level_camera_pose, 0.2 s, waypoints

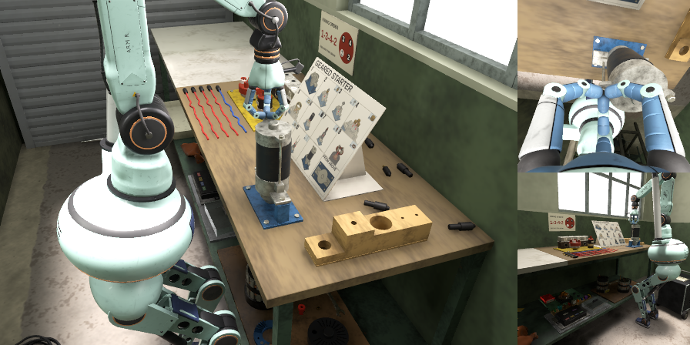R 21 488 1001, 1 100 0, -7 0 -100, 5, tips 0 -11 132, 9 6 133, -9 5 133. Base. Camera 1509, 0 55 84, 100 0 0
R505622500501600500493500400005t500500500i500500500m500500500 B500500500

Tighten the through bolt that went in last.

R505622500501600500493500400017t500493500i507504500m493504500
